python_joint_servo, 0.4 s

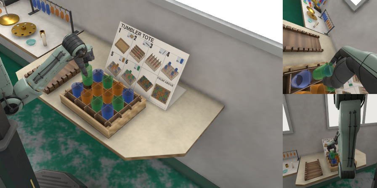R joints 52 -5 131 29 -99 -56, 393 -231 181, 4 -17 -98, 98 21 0, 31, tips 20 22 148, 19 89 150, 8 54 75, -14 52 67. Torso joints 752. Base. Camera -679 -615 1160, 69 8 -72, 14 -99 3
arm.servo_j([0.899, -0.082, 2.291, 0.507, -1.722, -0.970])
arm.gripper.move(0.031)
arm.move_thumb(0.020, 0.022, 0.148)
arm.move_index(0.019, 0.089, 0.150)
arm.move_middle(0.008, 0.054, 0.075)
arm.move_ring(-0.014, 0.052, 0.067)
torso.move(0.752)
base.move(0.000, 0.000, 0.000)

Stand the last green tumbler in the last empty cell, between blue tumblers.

arm.servo_j([0.898, -0.110, 2.246, 0.501, -1.658, -1.006])
arm.gripper.move(0.016)
arm.move_thumb(0.019, 0.035, 0.146)
arm.move_index(0.021, 0.076, 0.148)
